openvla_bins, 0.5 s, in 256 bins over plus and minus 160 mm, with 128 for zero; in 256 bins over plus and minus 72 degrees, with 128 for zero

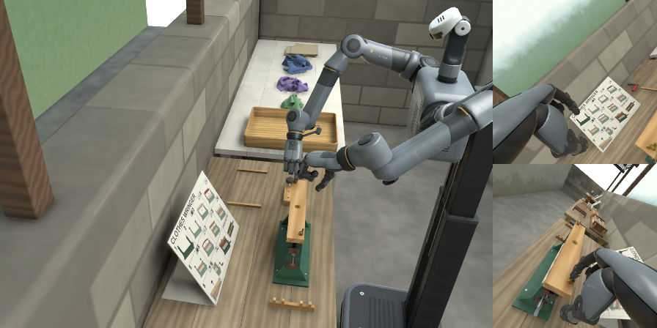R 191 42 1776, 1 87 49, -25 47 -84, 32, tips 16 11 123, 26 76 124, 6 44 75, -13 40 67. L 179 49 1271, -27 74 62, 85 49 -21, 26, tips 16 -18 124, 26 -75 125, 6 -44 75, -13 -40 67. Base. Camera 1225, 2 -85 -53

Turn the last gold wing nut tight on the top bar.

128 128 128 128 128 129 83 128 128 128 129 133 129 128 128 128 128 128 128 128 128 128 128 128 128 68 128 128 128 128 128 128 128 128 128 128 128 128 128 128 128
